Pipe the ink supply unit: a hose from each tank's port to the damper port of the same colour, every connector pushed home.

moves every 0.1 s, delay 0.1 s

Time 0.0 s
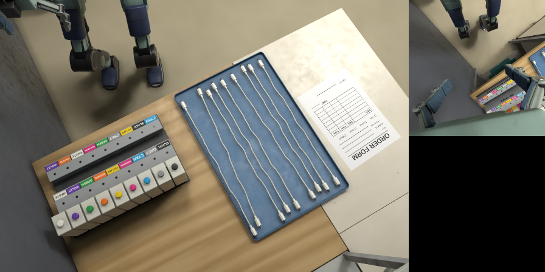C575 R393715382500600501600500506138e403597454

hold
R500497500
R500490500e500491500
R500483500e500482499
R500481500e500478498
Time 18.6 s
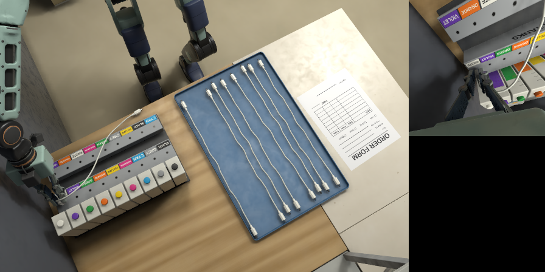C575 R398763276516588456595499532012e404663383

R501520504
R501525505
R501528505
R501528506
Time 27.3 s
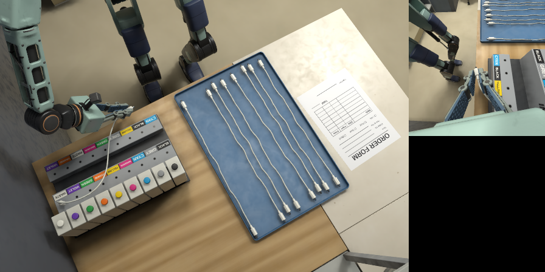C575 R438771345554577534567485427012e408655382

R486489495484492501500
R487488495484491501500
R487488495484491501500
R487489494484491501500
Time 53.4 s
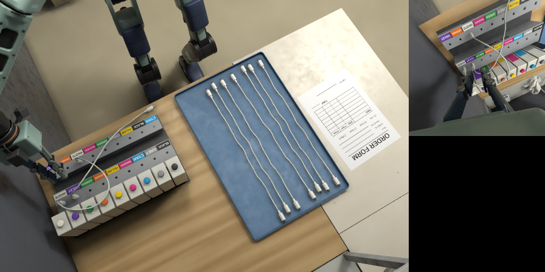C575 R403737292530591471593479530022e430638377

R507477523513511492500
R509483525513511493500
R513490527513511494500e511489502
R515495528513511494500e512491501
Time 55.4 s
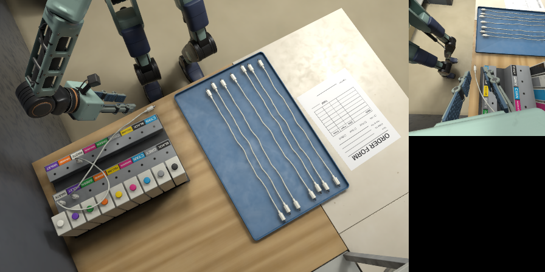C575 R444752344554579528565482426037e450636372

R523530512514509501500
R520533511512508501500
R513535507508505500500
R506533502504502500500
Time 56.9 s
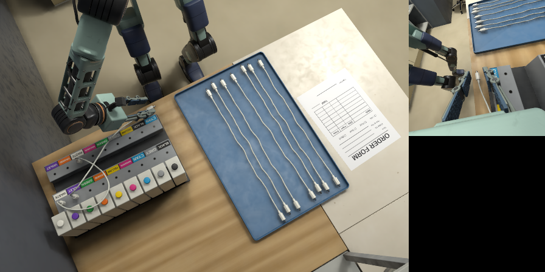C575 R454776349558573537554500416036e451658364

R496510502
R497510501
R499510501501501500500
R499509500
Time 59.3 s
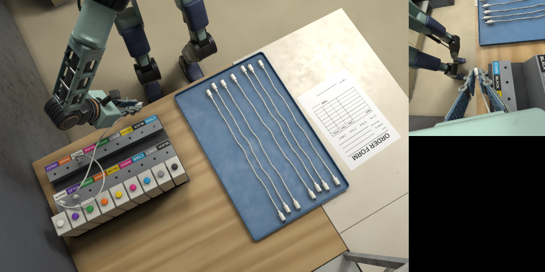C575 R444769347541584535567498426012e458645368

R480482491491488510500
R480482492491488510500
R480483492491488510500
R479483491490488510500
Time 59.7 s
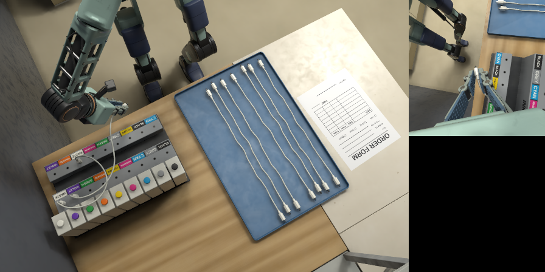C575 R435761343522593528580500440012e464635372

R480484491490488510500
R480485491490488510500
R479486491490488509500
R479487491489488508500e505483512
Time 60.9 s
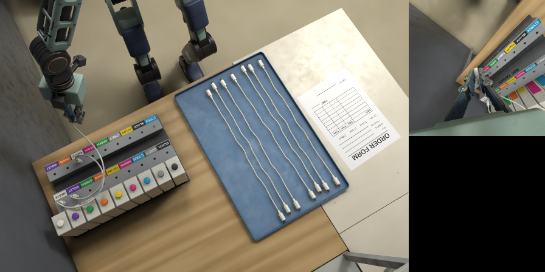C575 R407749331489597477599508489012e448613390

R480508491487489498500e431502523
R482510492488490497500e427510527
R484512492488489496500e424518531
R484513491488489495500e422527536
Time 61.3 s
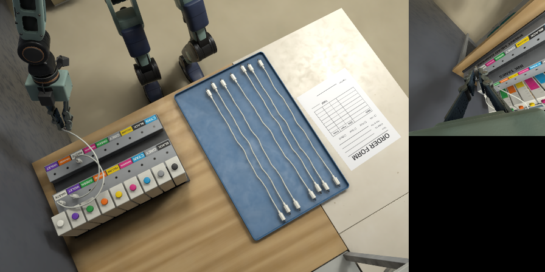C575 R399754328497591459600505504012e419617400

R482513490487489495500e424536540
R481513489486488494500e432543540
R482513486486488494500e446547532
R481515481486489495500e460548519
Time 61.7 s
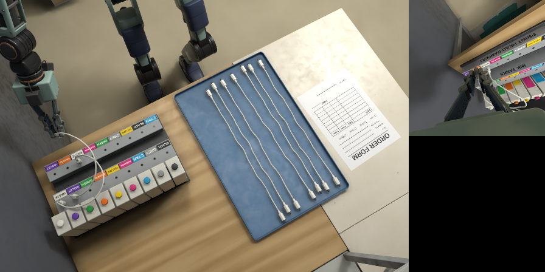C575 R391760323512582443598500521012e392634415

R486514475488491496500e476542502
R493510469493495497500e493530486
R499507464e505520475
R502504463e511514471
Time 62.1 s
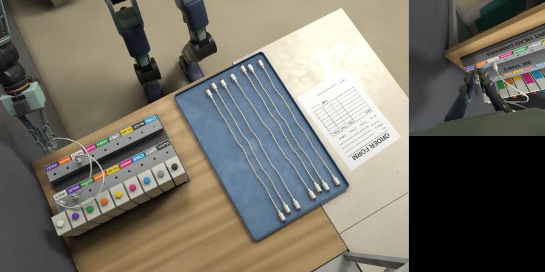C575 R386764314522572435595499531012e386646413

R502503469500500501500e512510474
R501502477
R500501486
R500500495
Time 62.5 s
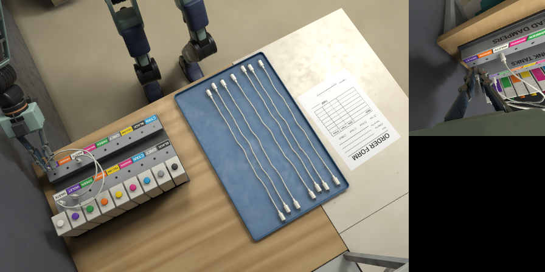C575 R386766299523572435595499532012e392651401

hold
hold
hold
hold
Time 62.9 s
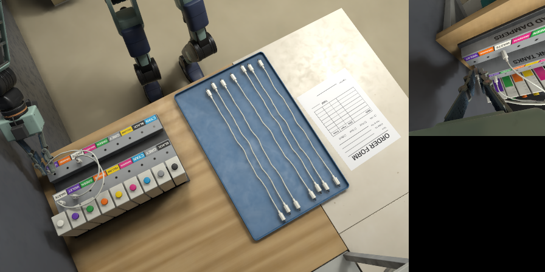C575 R386766299522572435595499532012e391651401

hold
hold
R500505500499500499500
R500509500
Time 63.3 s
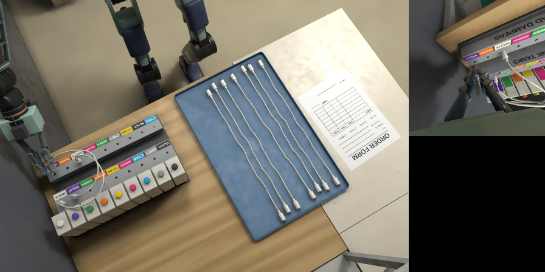C575 R386766299522572435595499532012e392651401

R500510500
R500508500
R500507501
R500507501
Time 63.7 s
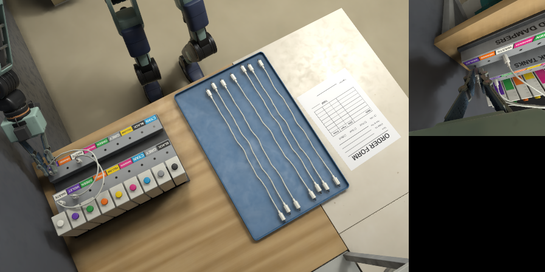C575 R386770299523571434595499532012e390655402

R500511502
R500516502
R501521502
R501522503
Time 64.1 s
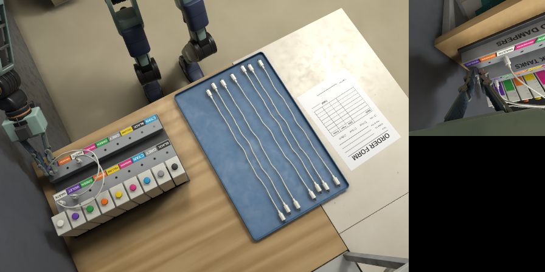C575 R386771299523570433595499532012e388657402

R501524503503500500500
R502525504
hold
R502524503
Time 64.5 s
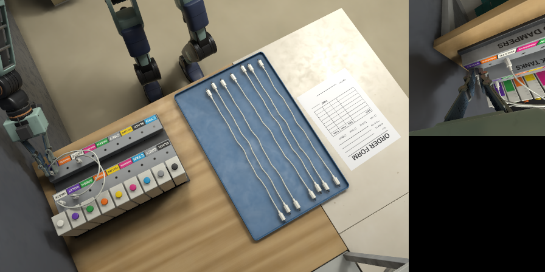C575 R386772299524568431595499532012e387660404

R502518502
R501511501
R501505500
R501500499
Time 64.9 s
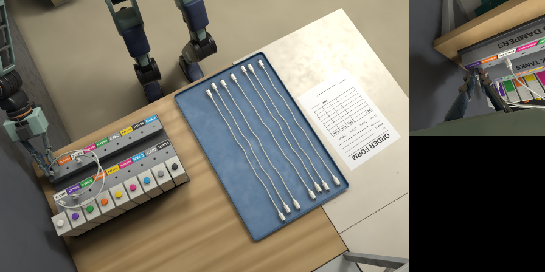C575 R386772299524570432595498532012e388658402

R501499499
hold
hold
R500499499500500500510
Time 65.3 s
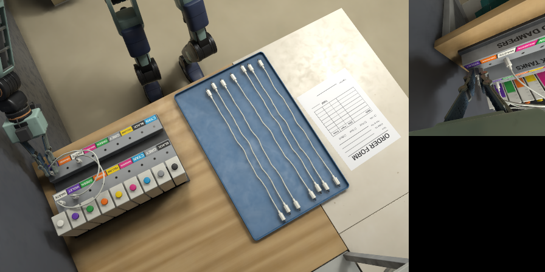C575 R386772299523572434595498531012e389657401

R500499499500500500509
hold
hold
hold
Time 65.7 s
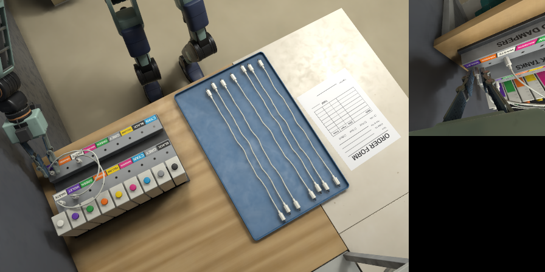C575 R386771299523572434595498532022e390657401

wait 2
R498492506
R496481513
R495468522499498501500
R497461528498495503500
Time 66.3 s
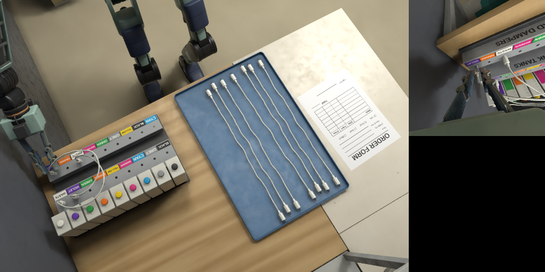C575 R385766302523571434595499532022e388649407

R502459532497491507500
R508461532496488510500e503462533
R517468529497485510500e508466525
R525476526499484510500e513469516
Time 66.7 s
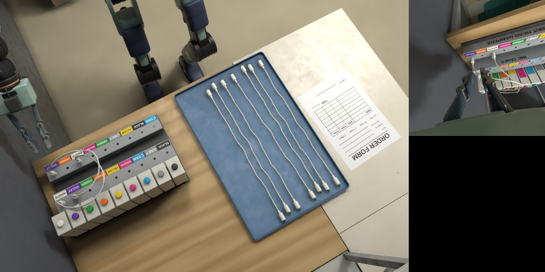C575 R386750314523571433590510542022e389636418

R530483522501483510500
R534487521503483510500
R536490519505484509500
R538492517506484509500
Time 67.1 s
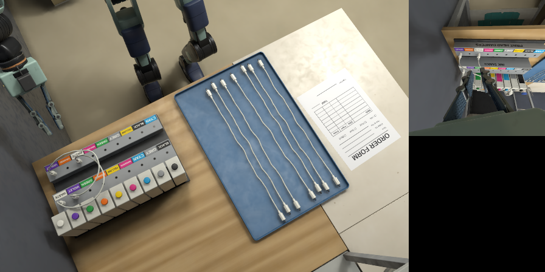C575 R398742325527575440575522562022e396623423

R539494516506483509500
R539495516506483510500
R539495515506485509500
R539496515507485509500
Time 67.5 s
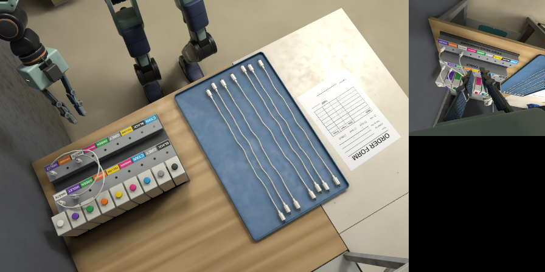C575 R417738333528585455552526582022e413610418

R539496515507485509500
R539496515507484509500
R539496515507484509500
R539496515507485509500
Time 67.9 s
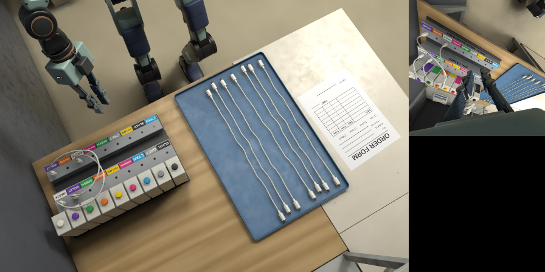C575 R432737339525591469531523592022e425604415

R540496515506485510500
R540496515506485509500
R541496513506484509500
R540496511505484509500
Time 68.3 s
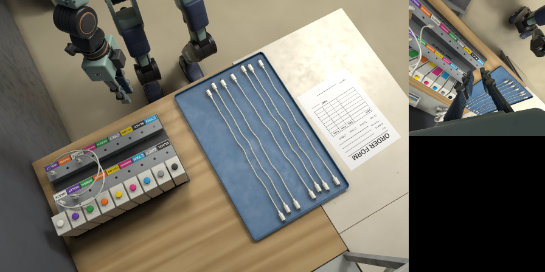C575 R449735345518597482506517598022e442599413

R543497509503483508500
R544497506501483507500
R544498502500483507500
R545499499498482506500
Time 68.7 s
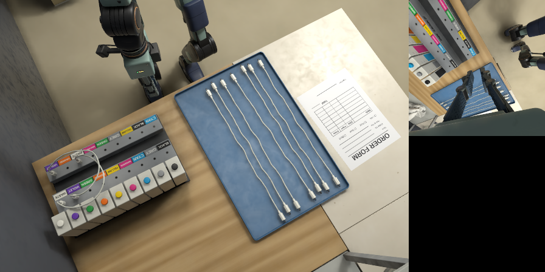C575 R470733349507599490475511596022e458597412

R544500495496482504500
R544500491495482503500
R542500487493483501500
R540501483491483500500
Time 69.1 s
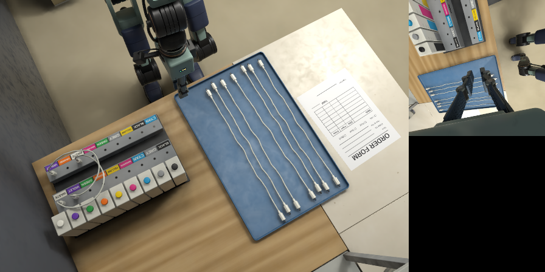C575 R487733347503599487452513587022e465598411

R538502481490484499500
R538504479490484499500
R536505477489484500500e521508490
R533506475489484501500e525509491
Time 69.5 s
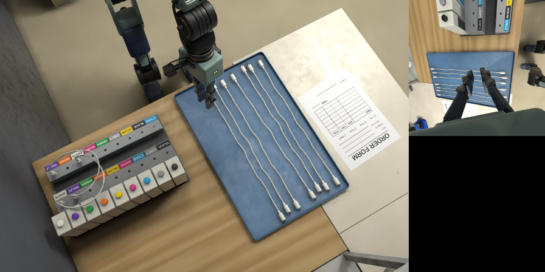C575 R506735337508596473430525567022e474601406

R532507474488485501500e527511491
R529509473488486502515
R528510471487486503500
R527511469487486503500
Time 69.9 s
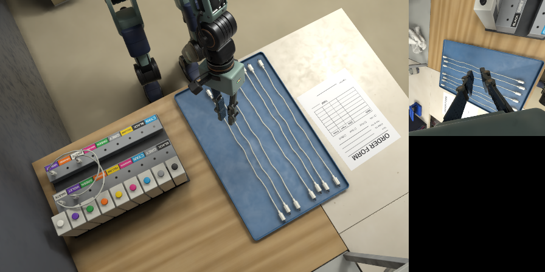C575 R519738325513591460416532545026e487607402

R525512469487486504500
R523513468486487504500
R522513467486488504500
R521514466486488505500
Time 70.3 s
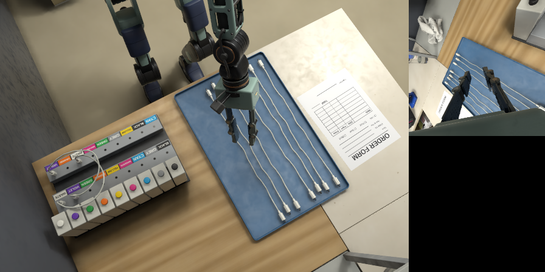C575 R530744312518582446408533520037e506618401

R519515465485488505500
R520514466485488505500e543545502
R520513466485488505500
R519514465485488505500
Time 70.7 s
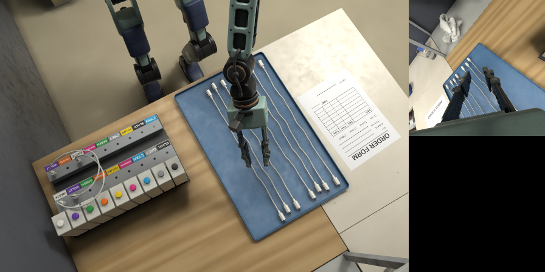C575 R538750299522573436404528498037e520631401

R519516465485488505500
R519515466485488505500
R519515466485488505500
R519515465486489505500
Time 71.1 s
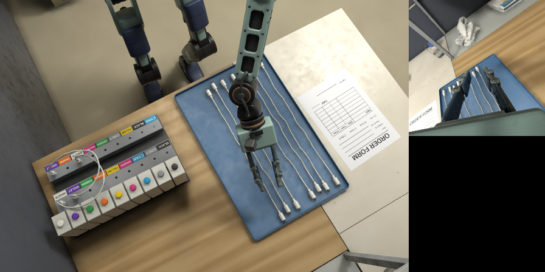C575 R548757282531559426405516472037e532660399

R518518466486489505500
R516522469487489504500
R510529479490493502500
R504532489494497501500
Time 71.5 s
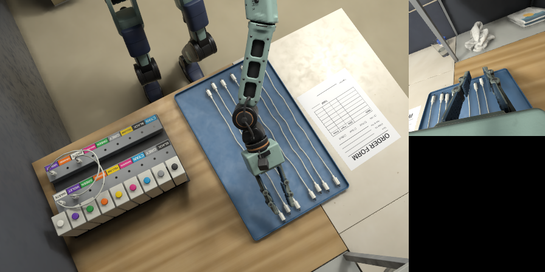C575 R556766268541548422411502455037e531683394

R500527495
R498518498499500500500
R498509499
hold
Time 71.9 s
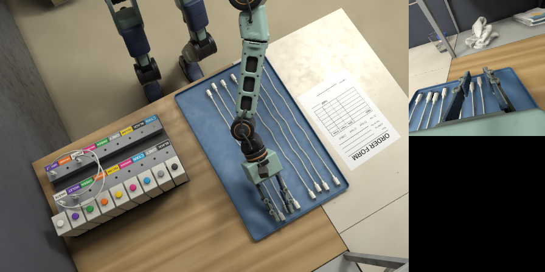C575 R557776266542546421412500453037e529692393

hold
hold
hold
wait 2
R499507499500500500485
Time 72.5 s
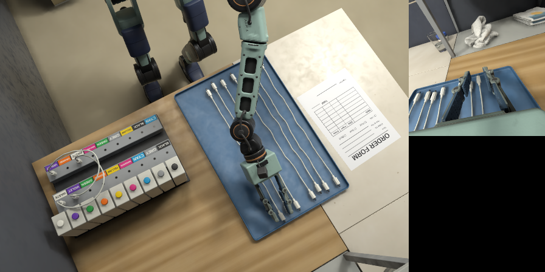C575 R557776266542545421412500453037e528693393

R499513498501500500500
R498514498
R500511499
R500510501
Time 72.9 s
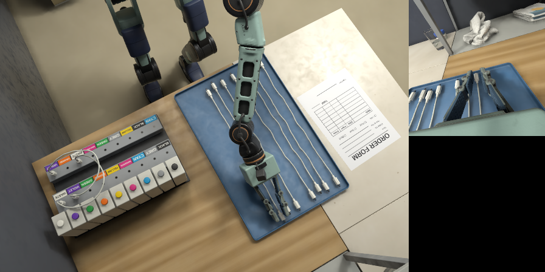C575 R556781265542546422412500453022e526696392

R499509500
R500505500
hold
hold
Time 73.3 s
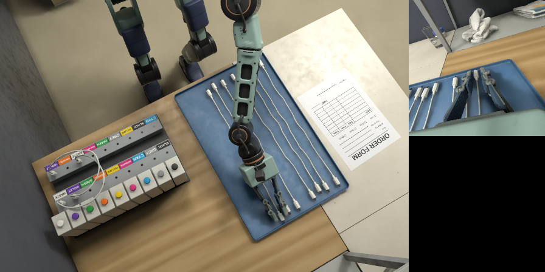C575 R556784266542546422412500453022e525700392

R500500500500500500479
hold
hold
hold
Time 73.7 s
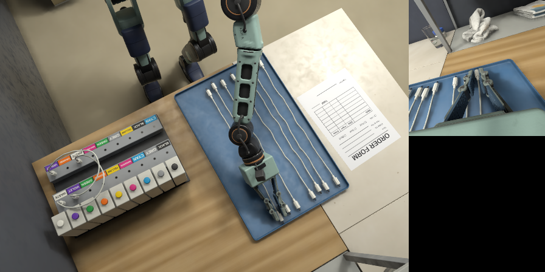C575 R556784266542546422412500453013e525700392

hold
hold
hold
hold
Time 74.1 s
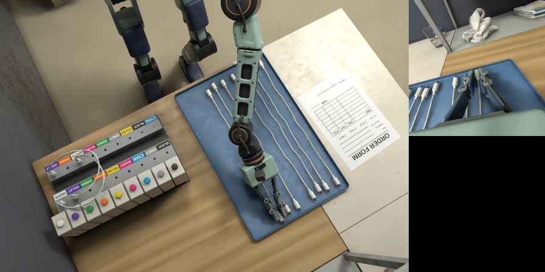C575 R556784266542546422412500453012e525700392

R500490500
R498479501501501500500
R492471509503505498500
R484468519505510495500e520453514
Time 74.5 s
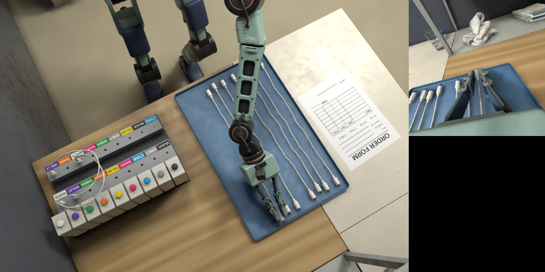C575 R555776267540547421410502456012e529691394

R477467527507513494500e520446518
R474470530508515493500e516447521
R473473531509516493500
R472473532509516493500
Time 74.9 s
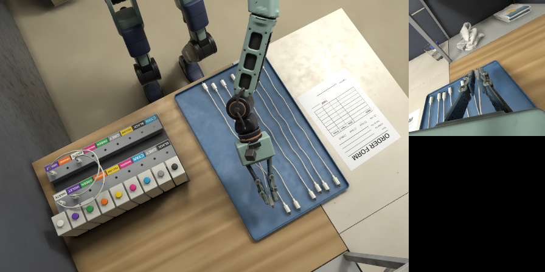C575 R544763280528552419404516477012e536668402

R472472532509516493500
R472472532509516492500
R472472532509517492500
R471472531509517493500
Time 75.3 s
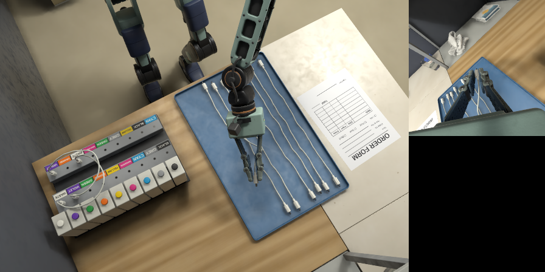C575 R532751294516559421404529503012e535646410

R471473531509516493500
R469475529509516493500
R468478527508517493500
R467480526508517493500
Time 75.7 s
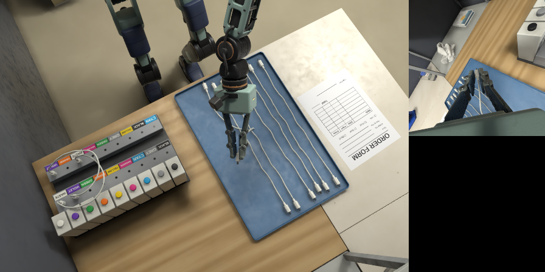C575 R521741306506567426410536526012e529630415

R465483524508517493500
R462485522508517493500
R461487520508517494500
R461489519508517494500
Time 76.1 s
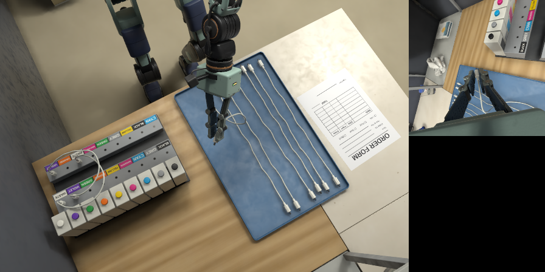C575 R504733318495575435426541554012e515613420

R458492517507518494500
R458495515507517494500
R457497514507517494500
R457498513507517494500
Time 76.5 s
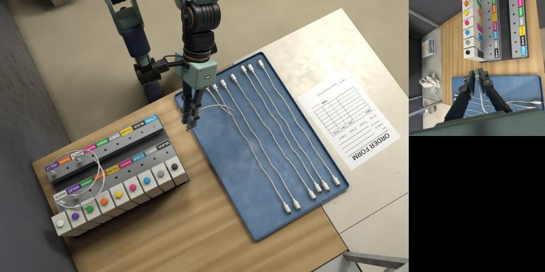C575 R488730325487582444444541572012e506606420

R457499513507517494500
R456499512507517494500
R455500512507517494500
R456500512507517495500e477494493
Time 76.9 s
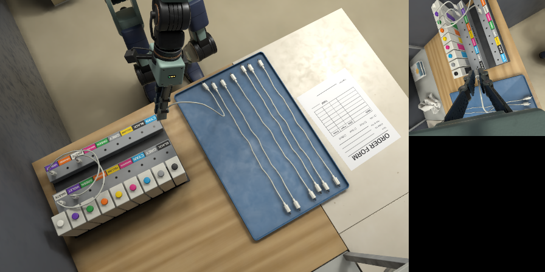C575 R469730331483589457469537588012e492601417

R456499512506517494500e478496493
R456499511505517493500e475496492
R455500509505517493500e472498490
R455501506504517492500e470499489
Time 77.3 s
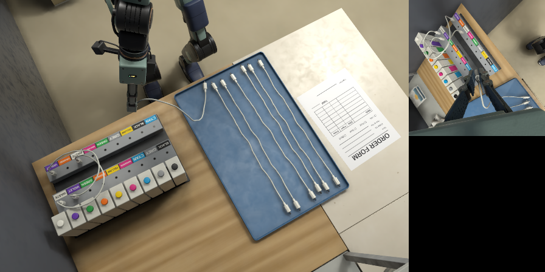C575 R450730336482594469497531595012e481598414

R456501504503517491500e469501490
R456500502501516490500e469502490
R457500499499516490500e468503490
R458501496498515489500e466504490
